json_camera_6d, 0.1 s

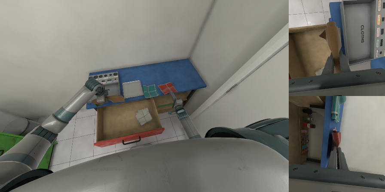R 246 -35 948, -21 -75 63, -3 -64 -77, 4. L -304 32 830, -5 35 94, -21 -92 33, 17. Base. Head -12 58. Camera 1607, 0 -53 -85
{"right": {"position": [0.246, -0.035, 0.948], "rotation": [-0.978, 0.178, -0.112, -0.027, -0.636, -0.771], "gripper": 0.004}, "left": {"position": [-0.304, 0.032, 0.830], "rotation": [-0.976, 0.181, -0.119, -0.211, -0.919, 0.333], "gripper": 0.017}, "base": [0.000, 0.000, 0.000], "head": [-0.210, 1.014]}

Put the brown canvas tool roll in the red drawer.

{"right": {"position": [0.246, -0.035, 0.948], "rotation": [-0.978, 0.178, -0.112, -0.027, -0.637, -0.771], "gripper": 0.002}, "left": {"position": [-0.286, 0.058, 0.819], "rotation": [-0.976, 0.183, -0.116, -0.211, -0.925, 0.317], "gripper": 0.008}, "base": [0.000, 0.000, 0.000], "head": [-0.210, 1.014]}
